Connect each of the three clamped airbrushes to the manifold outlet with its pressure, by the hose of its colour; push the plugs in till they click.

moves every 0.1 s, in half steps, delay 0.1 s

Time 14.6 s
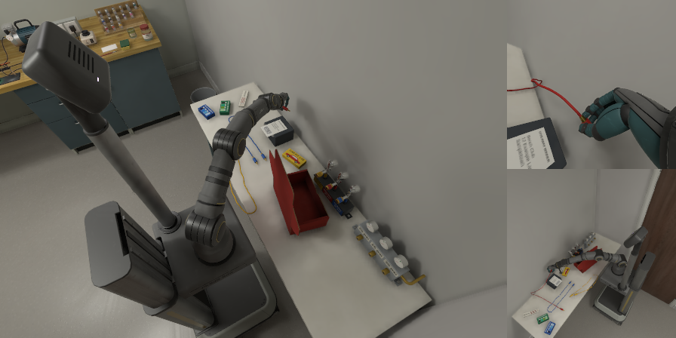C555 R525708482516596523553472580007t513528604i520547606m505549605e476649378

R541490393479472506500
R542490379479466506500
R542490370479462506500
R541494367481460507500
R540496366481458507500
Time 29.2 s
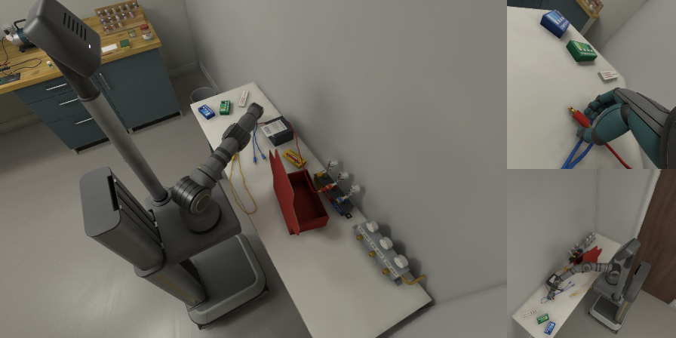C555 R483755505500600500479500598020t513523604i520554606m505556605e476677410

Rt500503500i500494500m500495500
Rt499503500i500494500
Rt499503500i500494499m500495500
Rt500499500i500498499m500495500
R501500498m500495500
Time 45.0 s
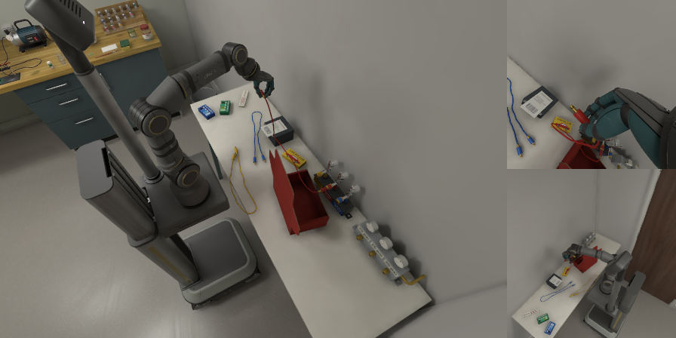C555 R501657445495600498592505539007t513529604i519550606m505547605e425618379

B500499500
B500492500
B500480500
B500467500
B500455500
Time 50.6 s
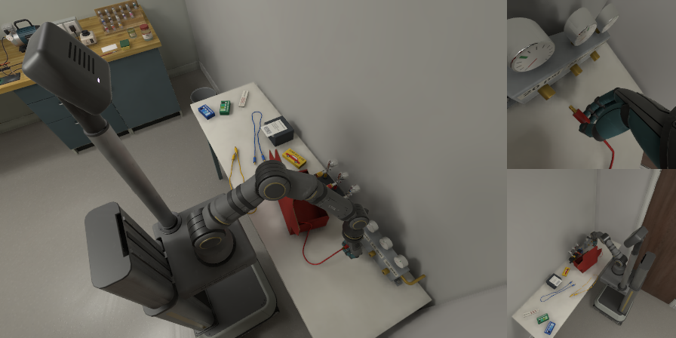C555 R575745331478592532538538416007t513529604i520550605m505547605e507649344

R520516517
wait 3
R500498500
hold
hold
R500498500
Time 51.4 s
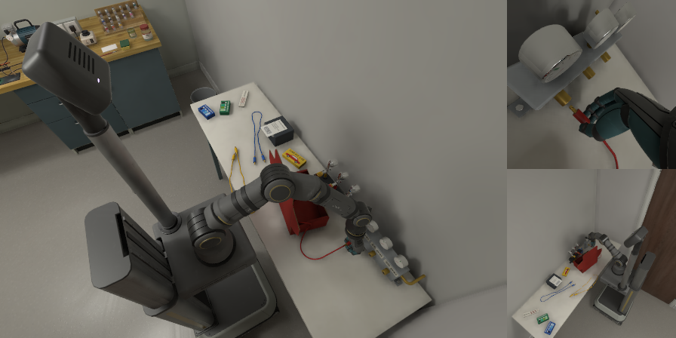C555 R577747334479592533538538416007t513529604i520550605m505547605e509652344

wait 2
R503498500503500497500
R507498501505500494500
R513498503
R513498506
R515500507501500498500
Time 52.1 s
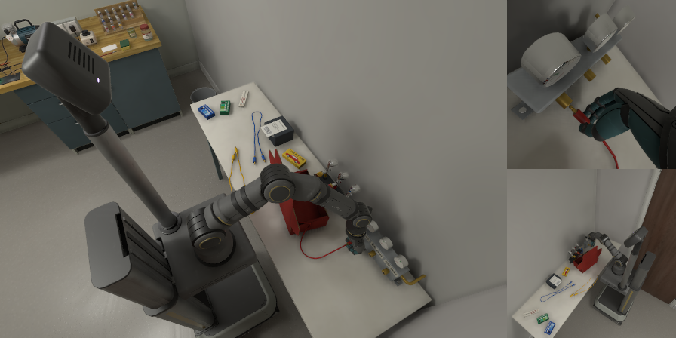C555 R579747334481592535539539417007t513529604i520550605m505547605e509652344

R514500509
R515498510
R517498511
hold
hold
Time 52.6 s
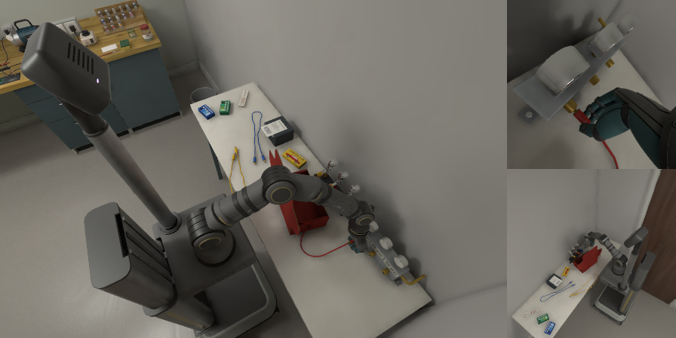C555 R581747335481592535538539416007t512529604i520550605m505547605e510654344

hold
R514496509t504519493i498490496m499490495
R518496513t504523491i498488495m499488494
R523496517i498487495
R523496519t505523490
R523496519t504524490
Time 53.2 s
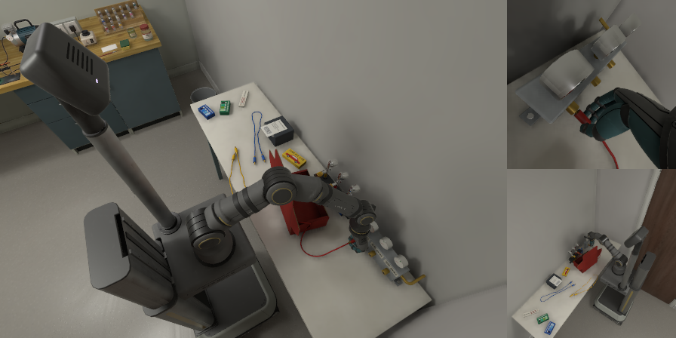C555 R582747336481592534538539416007t512529604i521550605m504547606e511655344

hold
hold
hold
R508496509t505522490i497488495m500488493
R502498504t505520492i497489496m500488494
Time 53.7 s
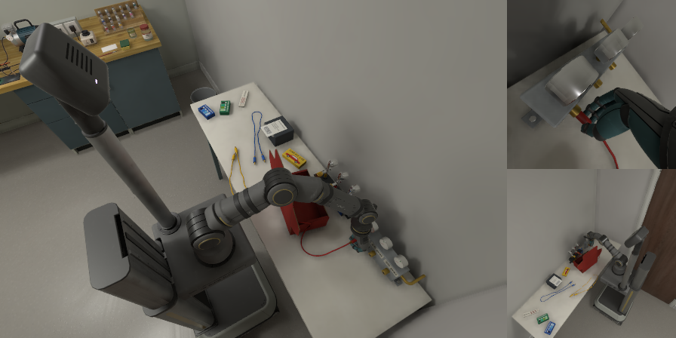C555 R583747336481592534538539416007t510530604i521550606m504548606e511656344

R496498499t504519492m501489494
R491498495t504518493i498489496m501489495
Rt503517493m500490495
R495500496i498490496m499490495
Rt501516494
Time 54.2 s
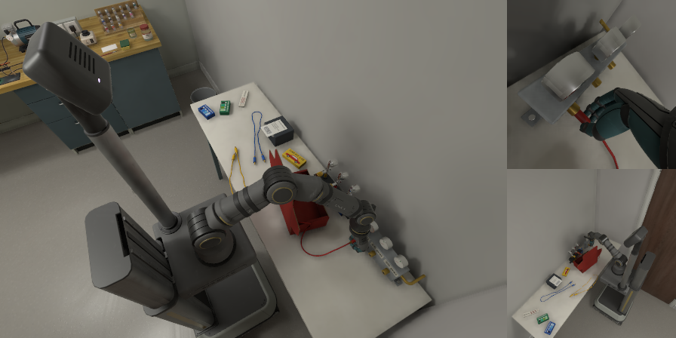C555 R582747336482592535539539417007t512530604i520551605m505548606e510654344

Ri498490497
Rm500491496
hold
Rt500508497i499495498m500496498
R498500499t500501500i500500499m499500500
Rt500499500i500501500m499501500
Rt500499500i500502500m500502500
Rt500498500i500502500m500502500
Rt500498500i500503500m500503500
Rt500493500i500506500m500508500
Rt500494500i500504500
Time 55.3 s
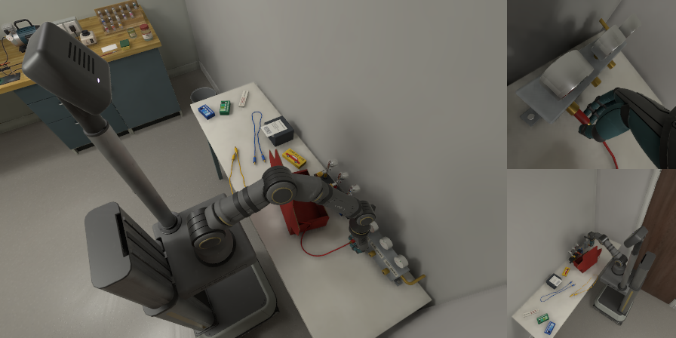C555 R582747336482592535539539417015t513526605i520555606m505552606e510654344

hold
Rm501502499
R501488496
R501474490
R492450491498498499500
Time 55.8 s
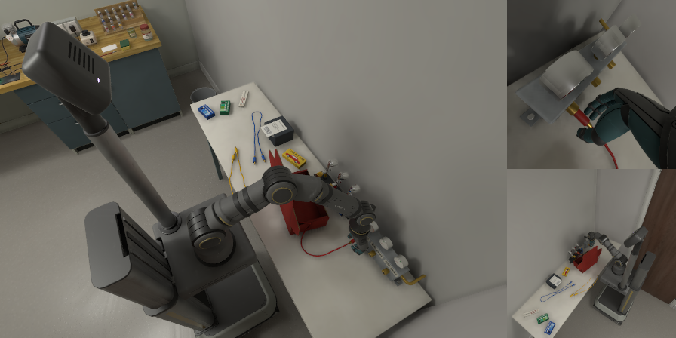C555 R582746335482592535539539417025t512521604i520558606m505558605e510653343

R479428500497494500500
R461418530494488500500
R443426564490482502500
R430442592489478504500
R425454607487476502500
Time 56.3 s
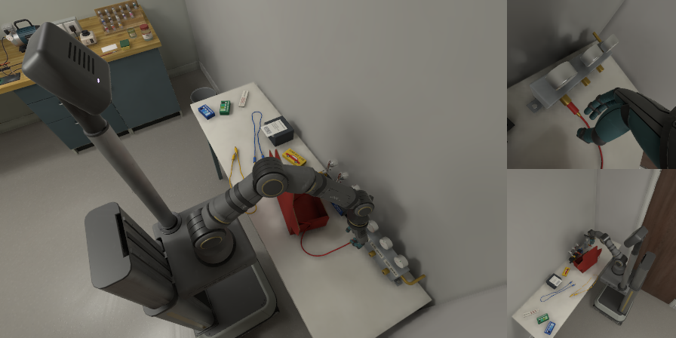C555 R575732341479593530545536418025t512521604i520558606m506558605e499641348

R423464613487476502500
R423470616487474502500
R422474617487474502500
R423476619487474502500
R423478619486474501500
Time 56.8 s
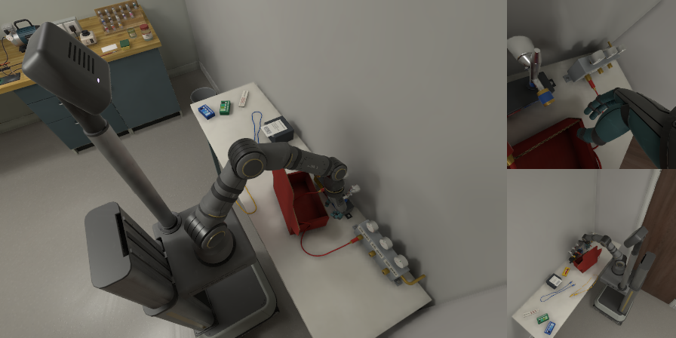C555 R558725365474595516559529425025t512521604i520558606m506558605e486634356

R425480620486474501500
R426486621486472501500
R428492622486472504500
R429502624488470505500
R432514623488470505500
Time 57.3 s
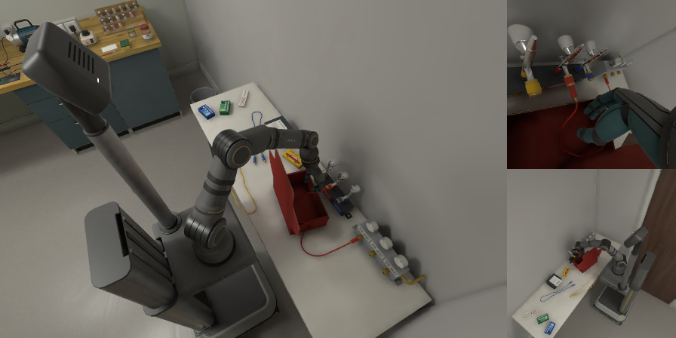C555 R542722391471596501573523436025t512521604i520558606m506558605e478636365

R431518622489470504500
R429518621490470502500
R423514619493470499500
R420514616494470498500
R412522607498466493500
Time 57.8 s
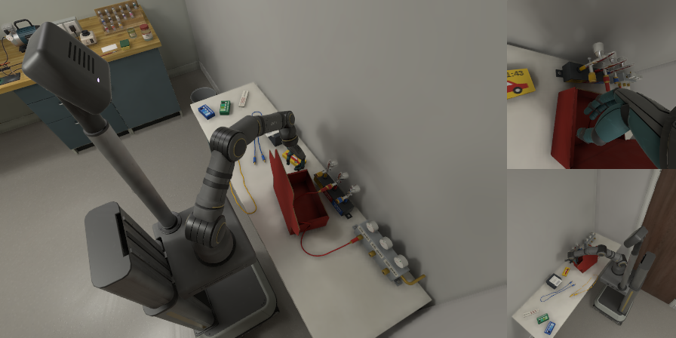C555 R527725417471595486586519452025t512521604i520558606m506558605e473645376

R404534595503464490500
R393542574510462485500
R381546557517462480500
R377548543521464478500
R375552536525464479500
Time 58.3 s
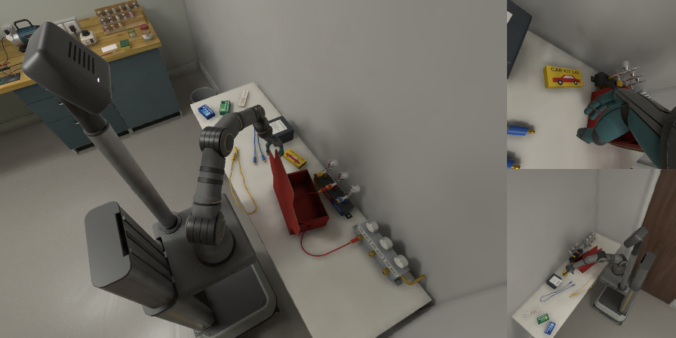C555 R505733435485598485597511477025t512521604i520558606m506558605e459646380

R387556528524468481500
R404558521521474484500
R433554514516482490500
R459546508511490493500
R482534503505494497500
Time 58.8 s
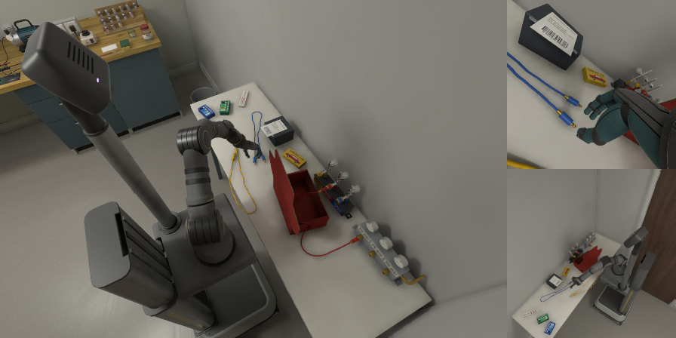C555 R484745441500600498600500498025t512521604i520558606m506558605e446648381

hold
hold
hold
hold
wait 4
R512502508
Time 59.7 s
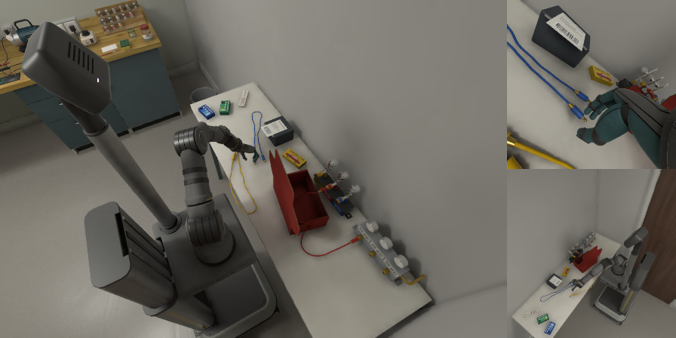C555 R483748441501600500600499500025t512521604i520558606m506558605e444649381

R520506517
R531512526502500501500
R534518531
R529522525
R518526515
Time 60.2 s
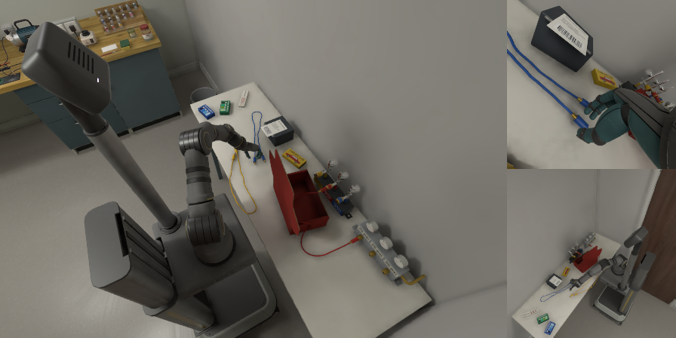C555 R488751446500600500600500500025t512521604i520558606m506558605e448654385

R508524506
R503522503
hold
R501506498
hold
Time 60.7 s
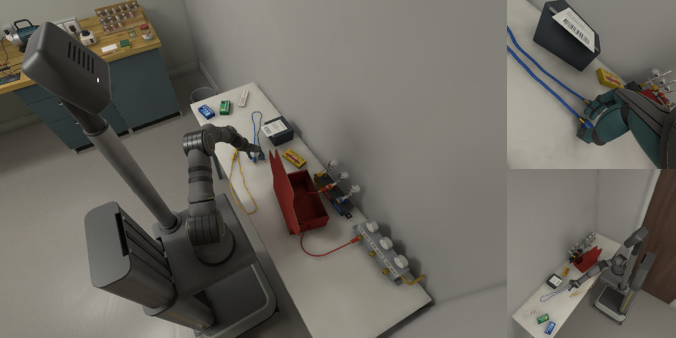C555 R489755447500600500600500500025t512521604i520558606m506558605e448657386

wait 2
Rt500506500i500494500m500496500
hold
Ri500494500m500495500
Rt500505500i500493500m500495500
Rt500504500i500494500m500495500
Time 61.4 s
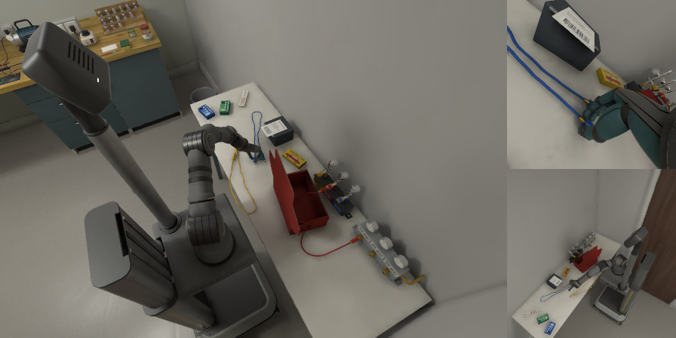C555 R489755447500600500600500500014t513526605i520552606m506554605e448657386

Rt500504500i499493499m500495500
Rt500503499i499497499m500499500
Rt501509497i499495498m500497498
Rt502516494i498493497m499495497
Rt502517494i498492497m499493497
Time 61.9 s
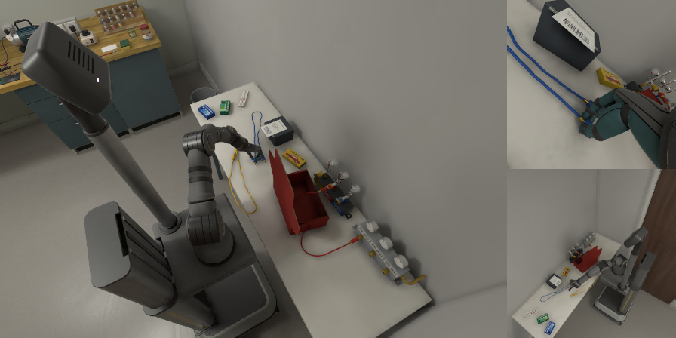C555 R489755447500600500600500500009t513528605i521548606m506551605e448657386

Ri498491497
hold
Rm500493497
hold
hold
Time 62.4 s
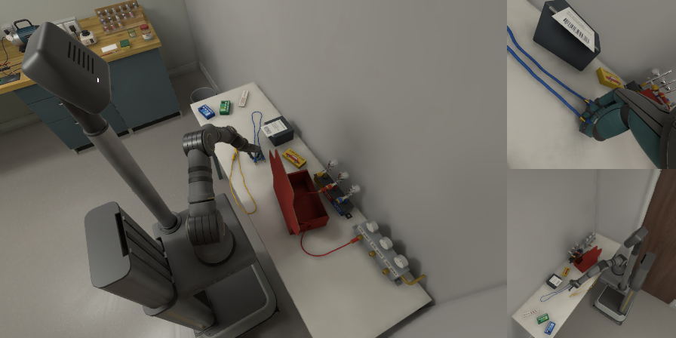C555 R489755447500600500600500500008t512529604i520548606m505551605e448657386

R501484498
R502466501
R497438510500496500500
R491416523501494498500
R481400541505488497500
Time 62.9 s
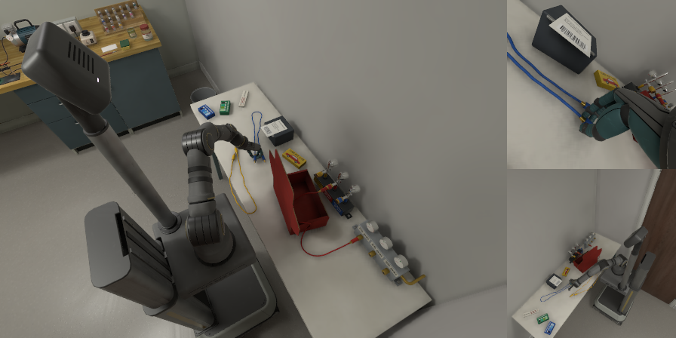C555 R489749448500600500600500501008t512529604i521547606m506551605e448653384

R472392558507486495500
R466392571508482494500
R465394578509480492500
R474394580509480492500
R488392576511480493500
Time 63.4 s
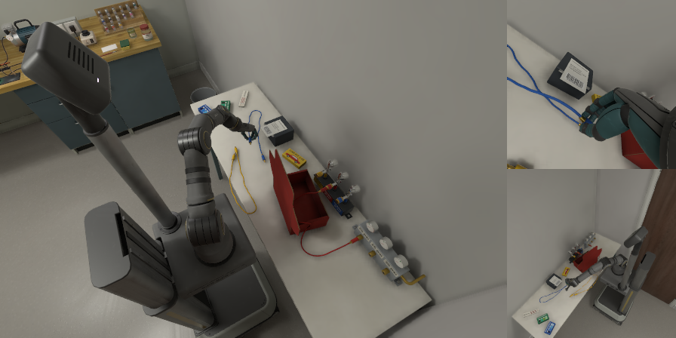C555 R482726462504600506599495513008t512529604i520547606m506551605e447649382

R513390568511484493500
R536388559510488495500
R562392544508492494500
R581398532507496495500
R597406519507498495500
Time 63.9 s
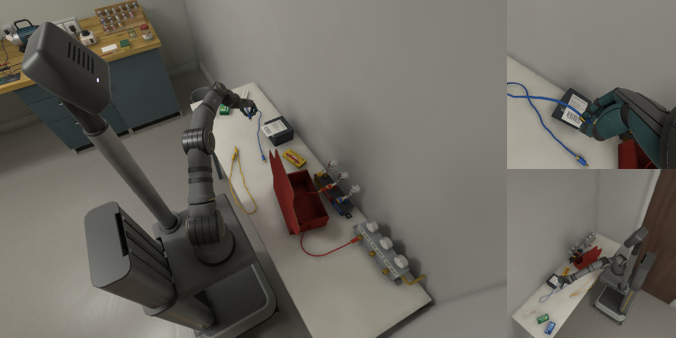C555 R488703476508599513597489522008t512529604i521547606m506551605e453651384

R605414505507498498500
R611424486504492498500
R612430469503486500500
R607442444502474501500
R599454424500466503500
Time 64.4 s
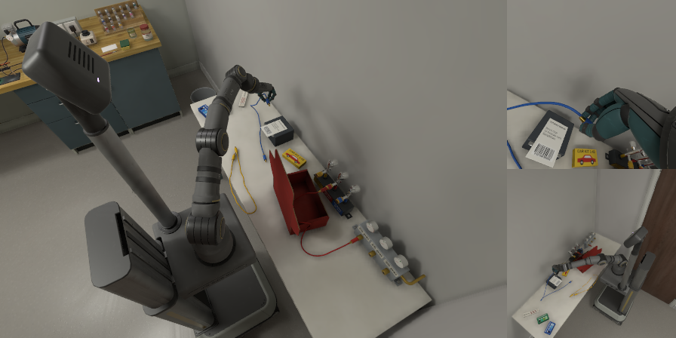C555 R510686475508598516595488527008t512529604i521547606m506551605e464646380

R580470408497458503500
R565484401495456503500
R552496398495454503500
R546502400493454505500
R541504399492454504500
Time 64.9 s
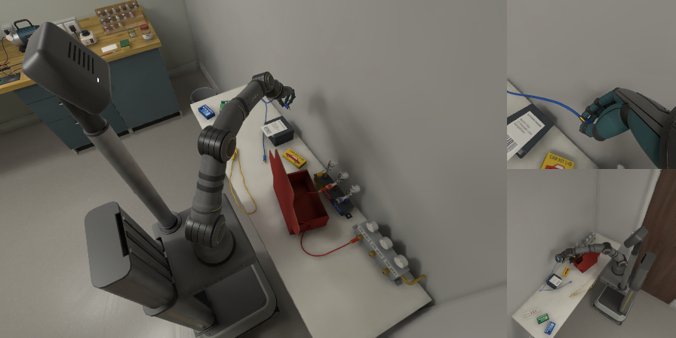C555 R526682455501599515583491555008t512529604i521548606m506551605e471630360

R541504399490454502500
R541504399492452501500
R541504399492452501500
R540504400492452501500
R540504400492452501500
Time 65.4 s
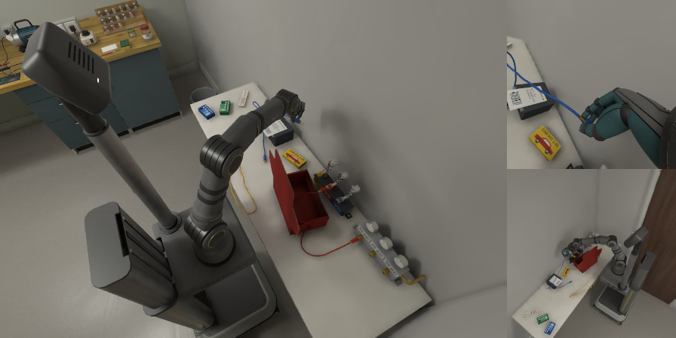C555 R534683434496600508559496580008t512529604i521548606m506551605e476625345

R540504400493452499500
R540504400493452499500
R540506400493452499500
R540506400493452499500
R540506400491452498500
